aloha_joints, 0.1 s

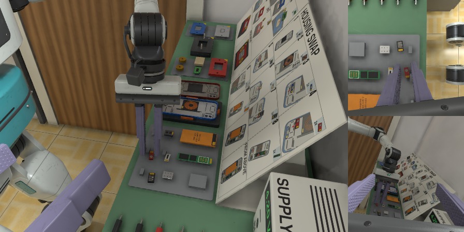R joints 16 49 19 115 -52 76 -58, 402 -205 303, 24 97 -7, 93 -21 29, 128. L joints 94 38 -98 111 -86 66 -9, 425 64 38, 5 -29 -96, -99 -16 0, 21. Torso joints 279. Camera 564 -354 533, -15 73 -67, 98 20 0
[1.641, 0.667, -1.716, 1.940, -1.510, 1.160, -0.158, 0.16, 0.271, 0.849, 0.326, 2.011, -0.914, 1.327, -1.019, 1.00, 0.279]

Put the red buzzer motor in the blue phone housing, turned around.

[1.634, 0.667, -1.720, 1.940, -1.519, 1.154, -0.156, 0.16, 0.271, 0.849, 0.326, 2.011, -0.914, 1.327, -1.019, 1.00, 0.279]
